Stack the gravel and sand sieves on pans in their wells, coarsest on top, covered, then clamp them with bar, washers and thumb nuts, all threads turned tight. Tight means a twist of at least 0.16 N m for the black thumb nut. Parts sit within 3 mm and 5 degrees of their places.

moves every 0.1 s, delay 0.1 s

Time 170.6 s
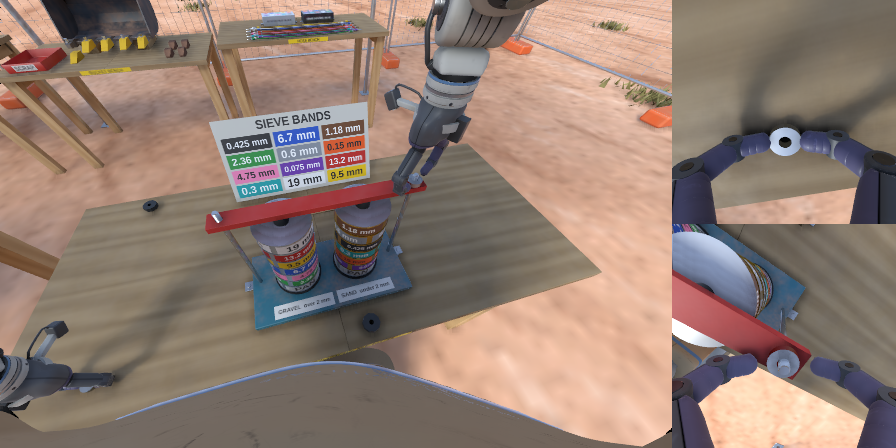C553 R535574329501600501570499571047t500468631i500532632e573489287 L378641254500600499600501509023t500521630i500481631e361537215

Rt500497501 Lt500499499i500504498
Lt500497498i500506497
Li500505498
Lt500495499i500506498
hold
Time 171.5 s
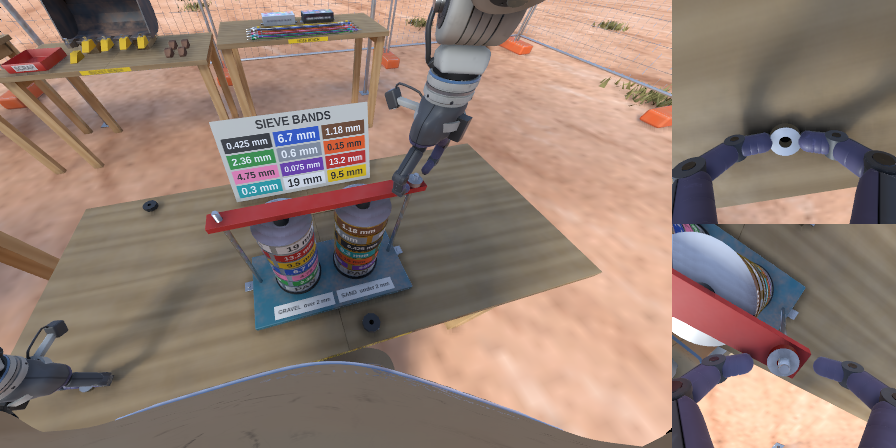C553 R536573328501600501570499571051t500465632i500533632e573489286 L378640254500600499600501509022t500521630i500483630e361537215

R508508470502500502500t500501499 L518484522
R504523464502500502500t500501499 L525486531
R498532461502500502500 L529488538500499500500
R491535460502499503500 L531489541
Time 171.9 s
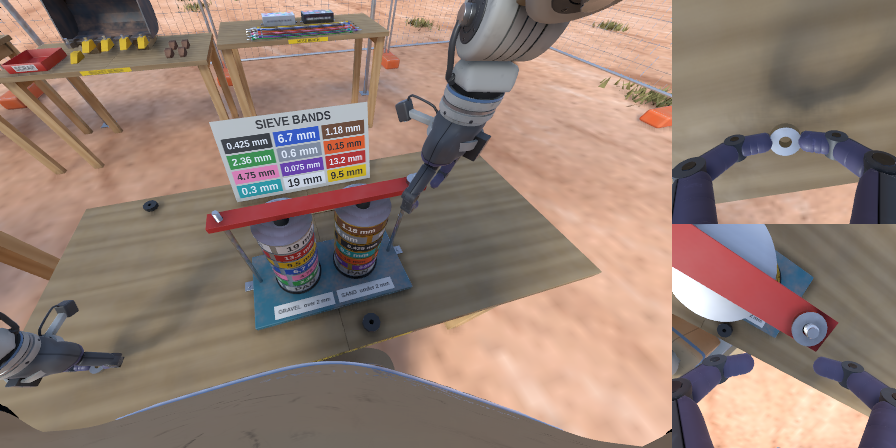C553 R537576318499600503570498571050t500466632i500533632e583488285 L385635263500600500599500510022t500521630i500483630e358539226

R487534461502499503500 L531487539500499500500
R485537461e486515516 L532482538500499500500
R486537464501499502500e478517517 L531478536500498500500e513498557
R486541467501499502500e471522520 L531472535e517487554
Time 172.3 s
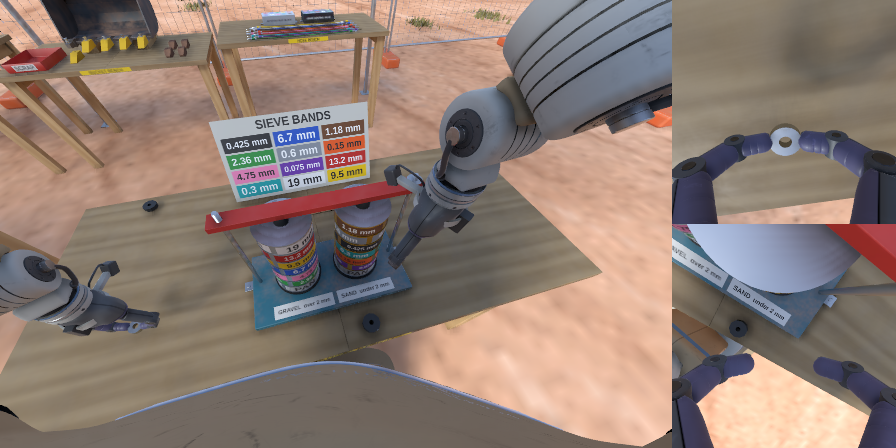C553 R532592302496600506570498572050t500466632i500533632e582493289 L398629280500600500599500512022t500521630i500483630e359542250

R486543470501499503500 L529467532500499500500e518476546
R486546474501500502500 L527464529e520469538
R485546478502500502500 L526461527500499500500e522464532
R487542483502501502500 L524459525e524460525
